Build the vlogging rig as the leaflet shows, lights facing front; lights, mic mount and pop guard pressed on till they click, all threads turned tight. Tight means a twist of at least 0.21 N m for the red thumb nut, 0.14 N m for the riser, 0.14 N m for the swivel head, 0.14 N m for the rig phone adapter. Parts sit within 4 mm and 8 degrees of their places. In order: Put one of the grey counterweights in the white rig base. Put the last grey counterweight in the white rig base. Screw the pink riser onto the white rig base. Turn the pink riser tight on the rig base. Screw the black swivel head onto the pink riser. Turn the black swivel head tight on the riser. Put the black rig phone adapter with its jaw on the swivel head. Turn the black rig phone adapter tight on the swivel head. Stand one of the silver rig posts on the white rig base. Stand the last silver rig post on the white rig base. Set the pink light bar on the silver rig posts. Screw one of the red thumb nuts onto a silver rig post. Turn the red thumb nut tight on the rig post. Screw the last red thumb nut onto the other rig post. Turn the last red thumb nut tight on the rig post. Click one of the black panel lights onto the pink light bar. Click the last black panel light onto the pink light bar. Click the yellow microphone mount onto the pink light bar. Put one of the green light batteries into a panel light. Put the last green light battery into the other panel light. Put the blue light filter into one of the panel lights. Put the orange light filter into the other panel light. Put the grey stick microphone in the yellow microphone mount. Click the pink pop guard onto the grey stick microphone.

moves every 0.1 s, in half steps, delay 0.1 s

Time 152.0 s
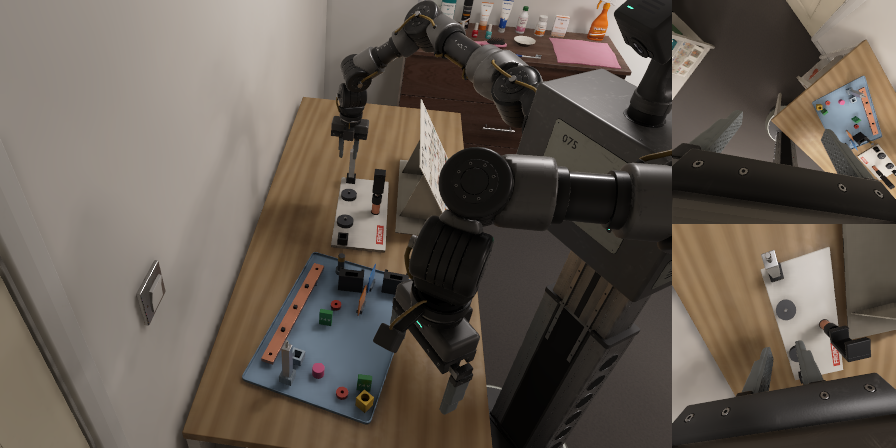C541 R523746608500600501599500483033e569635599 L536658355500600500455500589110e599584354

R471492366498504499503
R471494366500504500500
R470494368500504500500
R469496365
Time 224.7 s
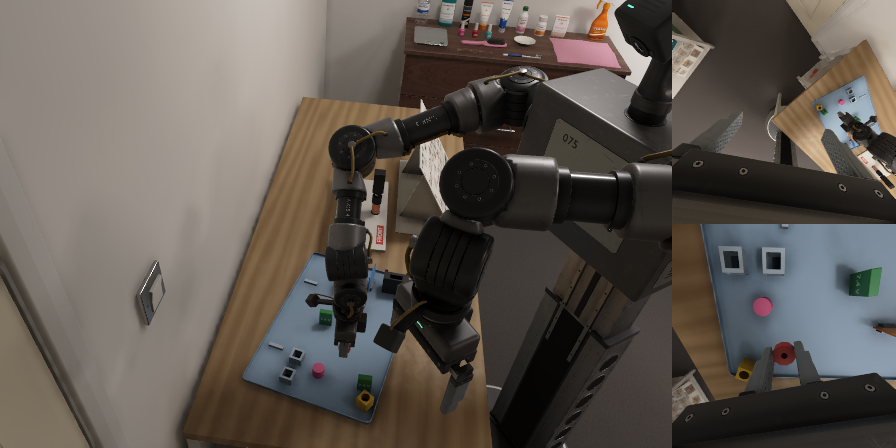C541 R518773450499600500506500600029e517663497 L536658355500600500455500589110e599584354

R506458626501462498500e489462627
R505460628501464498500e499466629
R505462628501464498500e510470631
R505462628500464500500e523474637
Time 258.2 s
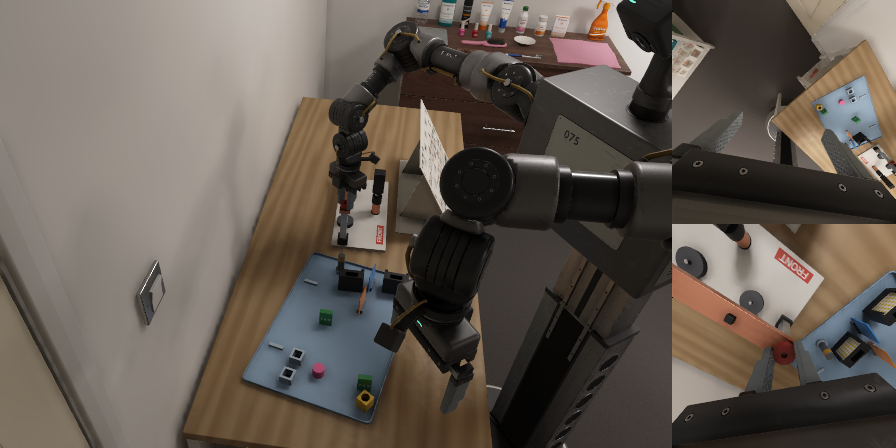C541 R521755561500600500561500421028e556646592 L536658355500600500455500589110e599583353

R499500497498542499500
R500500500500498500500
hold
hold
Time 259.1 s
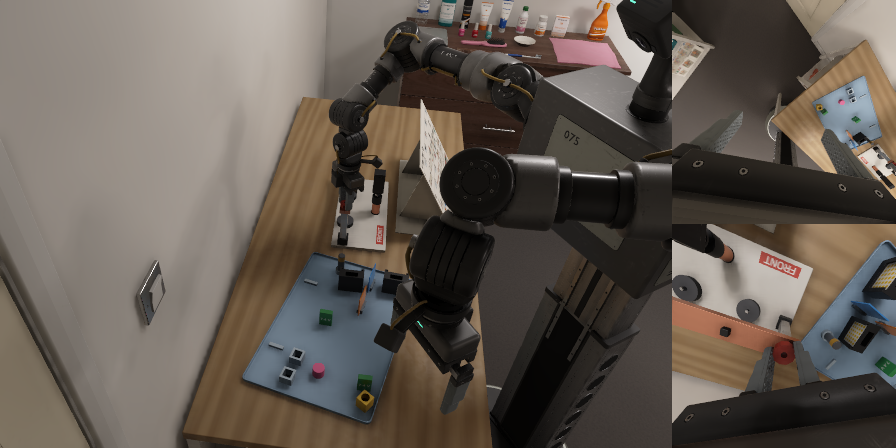C541 R521755560500600500545500411028e556646592 L536658355500600500455500589110e599583353

R500500500500498500500
hold
hold
hold
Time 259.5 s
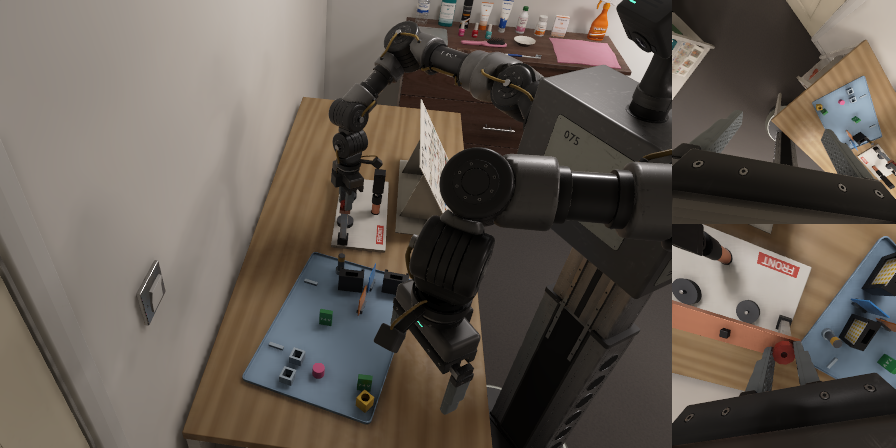C541 R521755560500600500543500410027e556646592 L536658355500600500455500589110e599583353

hold
R500500500500498500515
hold
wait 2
R500496500
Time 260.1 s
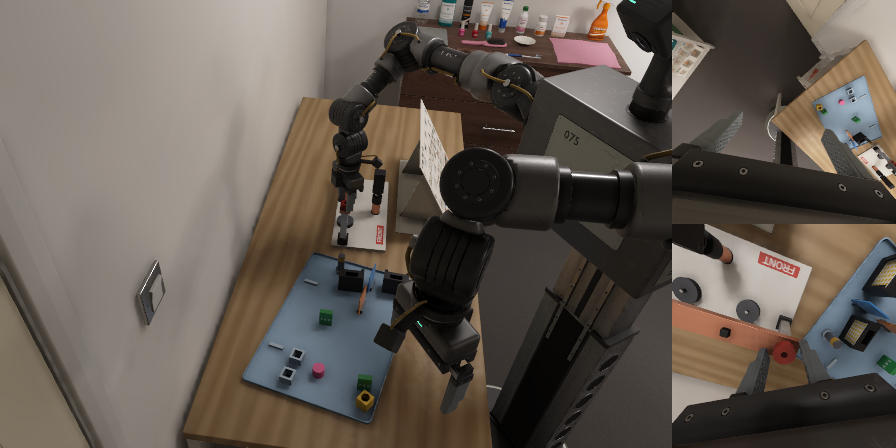C541 R521755560500600500543500410042e556646592 L536658355500600500455500589110e599583353

R501476498500496500500
R502456497500488500500
R502454489500462500500
R503464481500434500500
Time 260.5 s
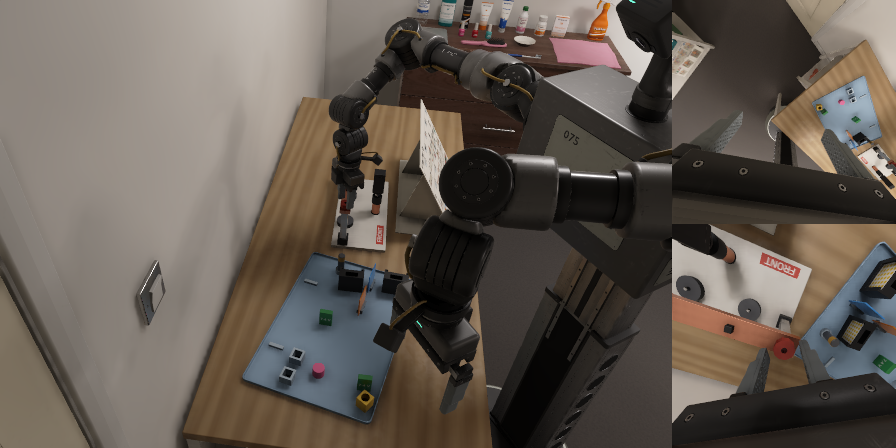C541 R521751560500600500546500411042e557643593 L536658355500600500455500589110e599583353

R505482467500418500500
R504492454500412500503
R504506443500412500500
R507514438501412498500
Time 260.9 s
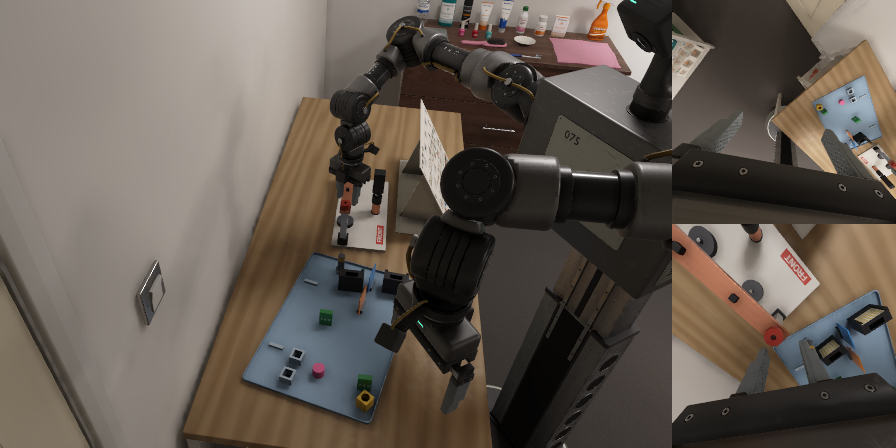C541 R522746554500600500583500444043e556643592 L536658355500600500455500589110e599583353

R509524432501412498500
R508530426500412500500
R507536423499414502500
R508542422500414500500
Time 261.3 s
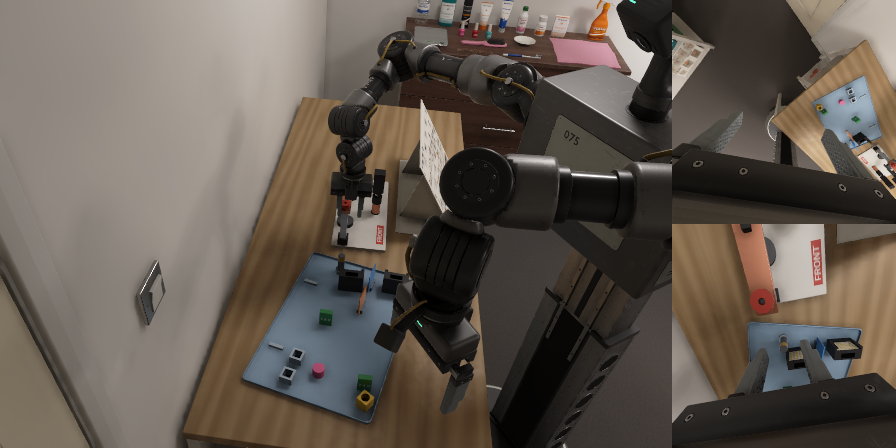C541 R523750542500600500600500501045e551652587 L536658355500600500455500589110e599583353

R508544426500414500500e464554453
R508548429500412500500e466552449
R507548435500412500500
R508550441500412500500
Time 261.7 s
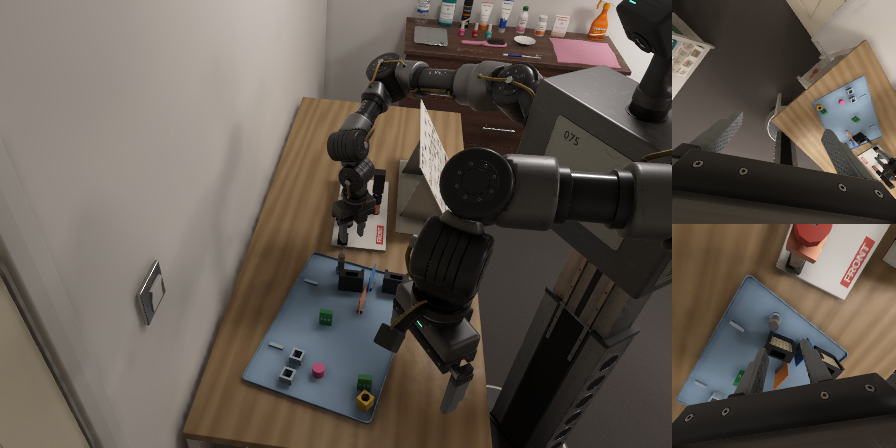C541 R525759527500600500582500557045e544663578 L536658355500600500455500589110e599583353

R507548449500414500500
R506544458499416502500
R503538473499428502500
R503532485500442500500
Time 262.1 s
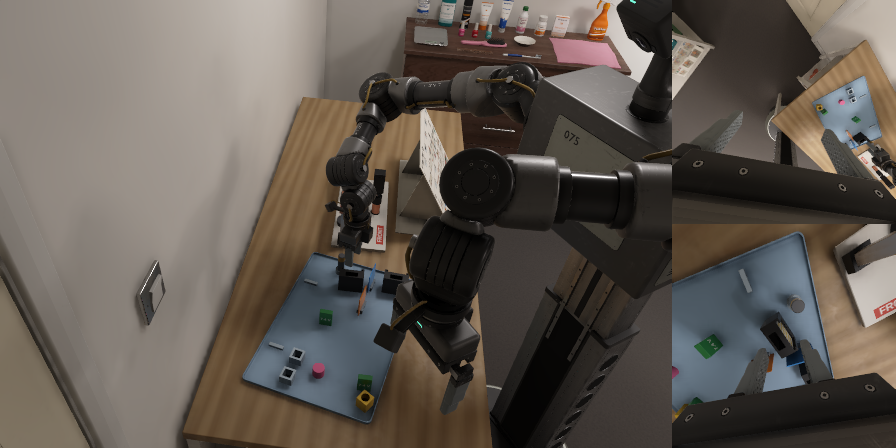C541 R526768517500600500537500593045e541672569 L536658354500600500455500589110e599583353

R501528496500466500500
R501524496
R500516500
R500510500
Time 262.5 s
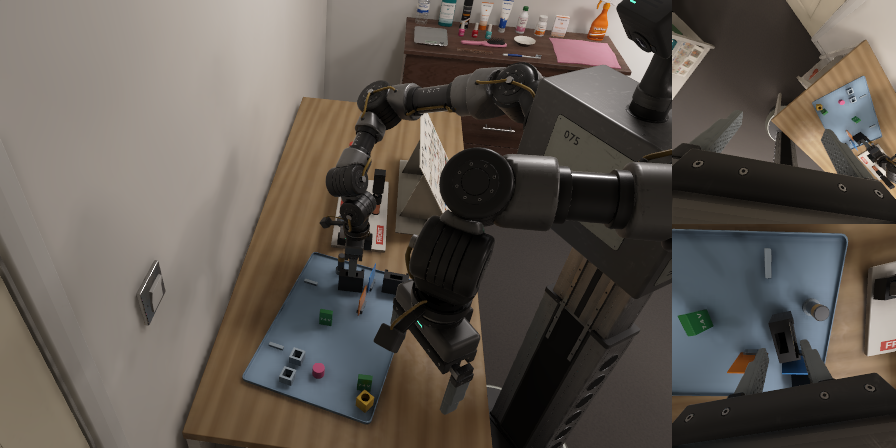C541 R526774515500600500510500599045e540675566 L536658355500600500455500589110e599583353

hold
hold
hold
R500516500
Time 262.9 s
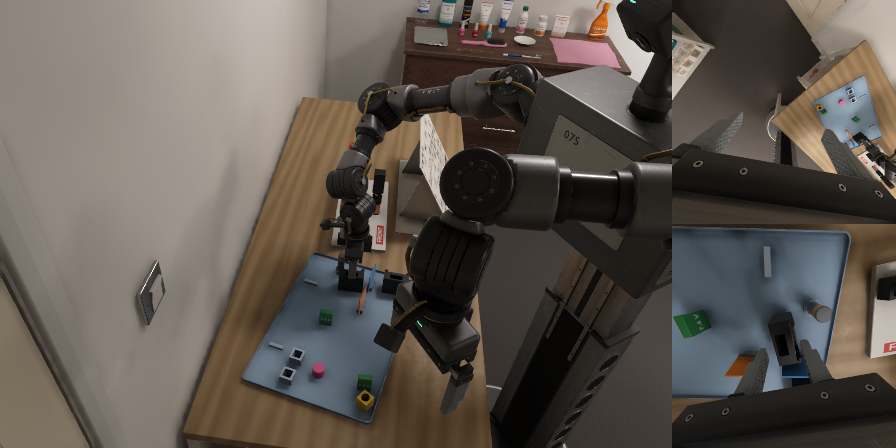C541 R526776515500600500511500599045e541676566 L536658355500600500455500589110e599583353

R497534501500502500500
R497548501
R500548500
R500538500
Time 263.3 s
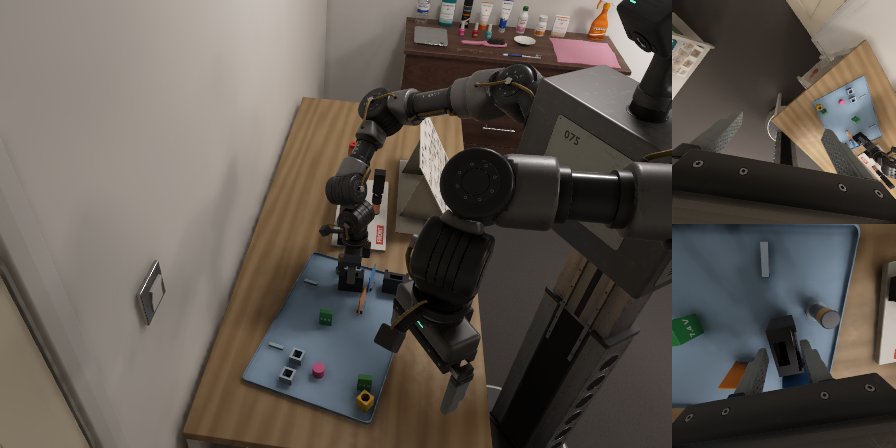C541 R526783515501600500512500599045e541679565 L536658355500600500455500589110e599583353

R501524498
R500512500
hold
hold
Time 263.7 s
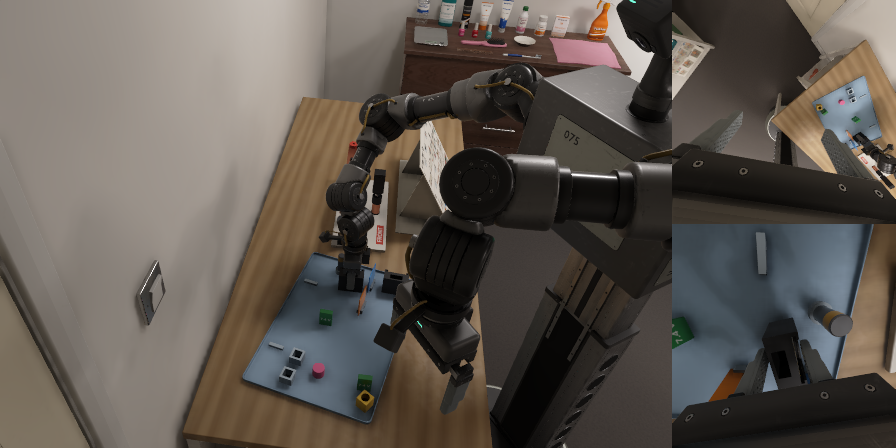C541 R526787515500600500512500599045e542682563 L536658355500600500455500589110e599583353

R500498500500500500472
hold
hold
hold
hold
